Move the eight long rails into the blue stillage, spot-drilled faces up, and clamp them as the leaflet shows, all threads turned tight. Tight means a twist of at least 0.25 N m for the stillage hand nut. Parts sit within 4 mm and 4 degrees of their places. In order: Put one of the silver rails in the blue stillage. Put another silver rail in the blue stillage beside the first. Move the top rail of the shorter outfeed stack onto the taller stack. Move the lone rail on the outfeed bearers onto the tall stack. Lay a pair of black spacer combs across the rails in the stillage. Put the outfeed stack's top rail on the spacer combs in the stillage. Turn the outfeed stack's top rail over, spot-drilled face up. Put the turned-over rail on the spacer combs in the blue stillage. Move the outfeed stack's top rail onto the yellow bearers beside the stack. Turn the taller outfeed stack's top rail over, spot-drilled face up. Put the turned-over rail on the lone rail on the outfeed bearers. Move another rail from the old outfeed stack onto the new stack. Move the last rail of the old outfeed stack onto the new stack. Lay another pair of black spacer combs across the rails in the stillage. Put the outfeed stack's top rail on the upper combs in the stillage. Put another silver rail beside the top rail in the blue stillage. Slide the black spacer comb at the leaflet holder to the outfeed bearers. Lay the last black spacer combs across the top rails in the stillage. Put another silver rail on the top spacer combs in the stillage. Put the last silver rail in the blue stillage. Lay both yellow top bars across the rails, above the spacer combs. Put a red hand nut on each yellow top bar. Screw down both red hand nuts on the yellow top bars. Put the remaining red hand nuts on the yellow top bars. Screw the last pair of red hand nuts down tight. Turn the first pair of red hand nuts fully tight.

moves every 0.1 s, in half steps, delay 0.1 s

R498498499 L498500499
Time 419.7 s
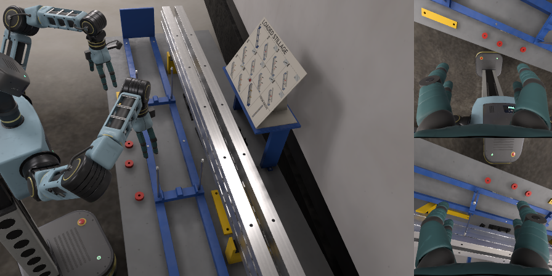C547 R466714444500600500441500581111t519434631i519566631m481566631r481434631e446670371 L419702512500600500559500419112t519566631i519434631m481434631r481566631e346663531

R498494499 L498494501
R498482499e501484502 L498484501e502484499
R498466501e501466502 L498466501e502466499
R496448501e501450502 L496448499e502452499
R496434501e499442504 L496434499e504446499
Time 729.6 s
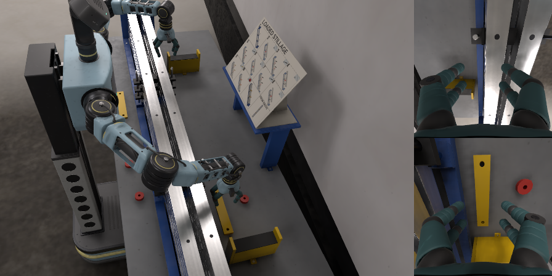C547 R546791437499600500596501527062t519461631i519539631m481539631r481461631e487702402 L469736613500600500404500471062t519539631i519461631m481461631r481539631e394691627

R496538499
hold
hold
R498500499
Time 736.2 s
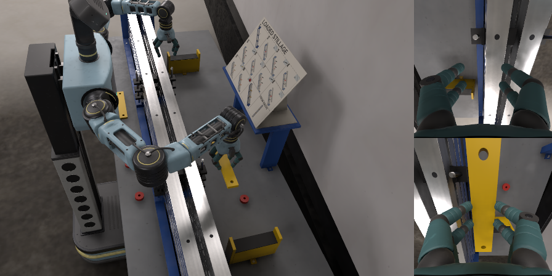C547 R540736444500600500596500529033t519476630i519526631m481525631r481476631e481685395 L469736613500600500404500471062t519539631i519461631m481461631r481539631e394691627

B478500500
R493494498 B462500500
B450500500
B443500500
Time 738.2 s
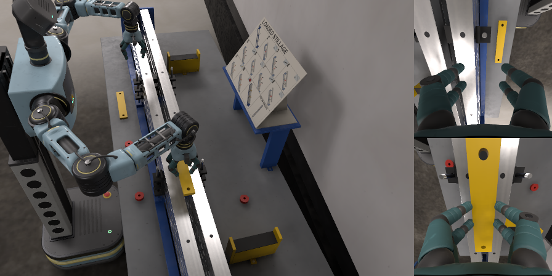C547 R503736433500600500596500529033t519476630i519526631m481525631r481476631e444685384 L431736602500600500404500471062t519539631i519461631m481461631r481539631e355691616

L466526483t500498500i500504500m500504500r500496500
L437554468t500490498i500516498m500515498r500484498
L415580457t500496500i500507500m500507500r500493500
L410590455t500501500i500498500m500498500r500502500
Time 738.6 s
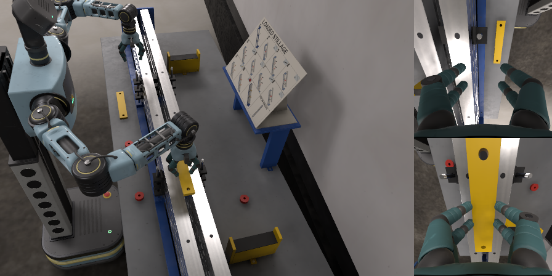C547 R503736433500600500596500529033t519476630i519526631m481525631r481476631e444685384 L425742599500600500404500471048t519533630i519469630m481469630r481531630e348690614

L420600458m500494501r500507501
L432610465
L452620476m500498500
L468628484
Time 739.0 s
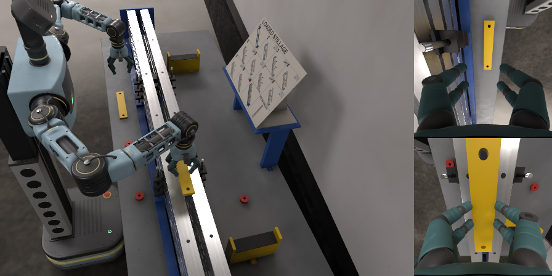C547 R502736433500600500596500529033t519476630i519526631m481525631r481476631e444685385 L413759593500600500404500471055t519536631i519464631m481465631r481536631e340687612

L481632491
L488632495
L493630498
L498620499
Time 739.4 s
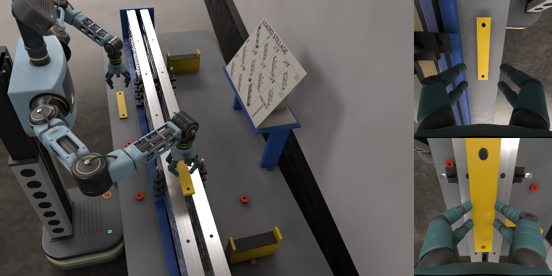C547 R503736433500600500596500529033t519476630i519526631m481525631r481476631e444685385 L410781591500600500404500471056t519536631i519464631m481464631r481536631e346692614

L498588501
L500550500
L498520501
hold
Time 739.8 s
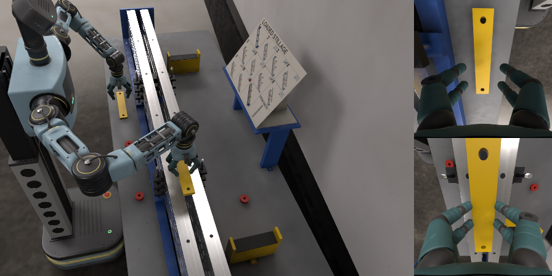C547 R503736433500600500596500529033t519476630i519526631m481525631r481476631e444685384 L410795591500600500404500471056t519536631i519464631m481464631r481536631e351697615

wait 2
Rt500523491i500462481
hold
L501512496
L502536493
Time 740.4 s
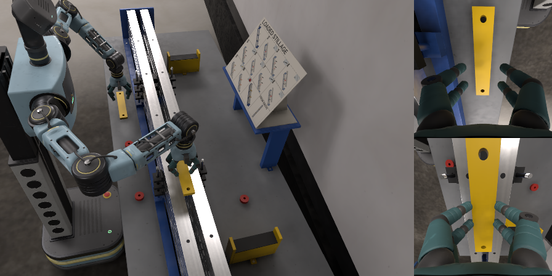C547 R503736433500600500596500529033t519476630i519526631m481525631r481476631e444685385 L410795591500600500404500471056t519536631i519464631m481464631r481536631e351697615

L502554491
L502560491
L500554494
L499544496
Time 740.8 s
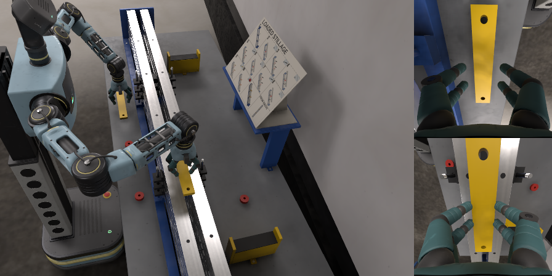C547 R503736433500600500596500529033t519476630i519526631m481525631r481476631e444685385 L410804590500600500404500471056t519536631i519464631m481464631r481536631e356702615

L498532499
hold
L498508499
hold
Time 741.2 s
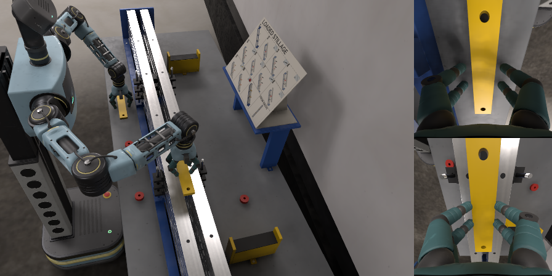C547 R503736433500600500596500529033t519476630i519526631m481525631r481476631e444685384 L410809590500600500404500471056t519536631i519464631m481464631r481536631e357704615

hold
Lt500495500i500505500m500505500r500495500
hold
hold
Lt500495500i500505500m500505500r500495500
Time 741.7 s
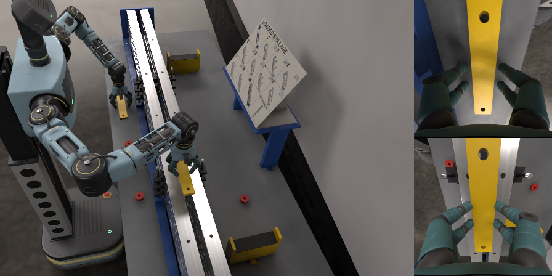C547 R503736433500600500596500529033t519476630i519526631m481525631r481476631e444685385 L410809590500600500404500471049t519533631i519467631m481466631r481534631e357704615

Lt500495500i500505500m500505500r500495500
Lt500495500i500505500m500505500
Lt500495500i500505500m500505500r500495500
Lt500495500i500505500m500505500r500495500
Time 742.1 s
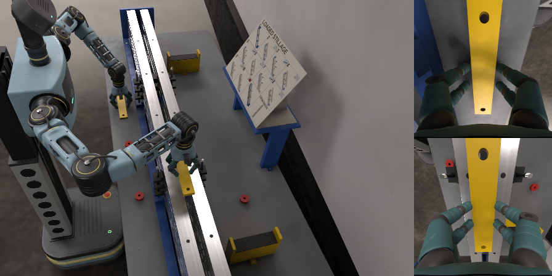C547 R503736433500600500596500529033t519476630i519526631m481525631r481476631e444685385 L410809590500600500404500471040t519528631i519472631m481469631r481532631e357704615

Lt500498500i500505500m500505500r500495500
Lt500501500i500501500m500499500r500501500
Lt500490498i500514497m500514497r500486497
Lt500480494i500528490m500527491r500472491
Lt500473489i500537482m500537483r500463484
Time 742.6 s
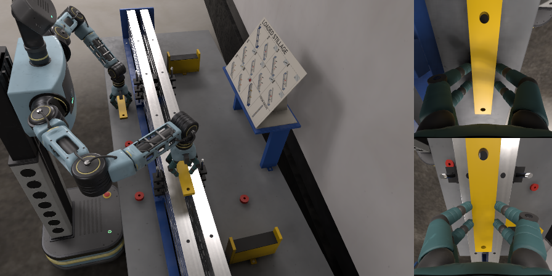C547 R503736433500600500596500529033t519476630i519526631m481525631r481476631e444685385 L410809590500600500404500471036t519526631i519475631m481475631r481526631e357704615

Lt500475490i500537482m500534484r500466485
Li500537481
Li500537482
L496498501
L496476501
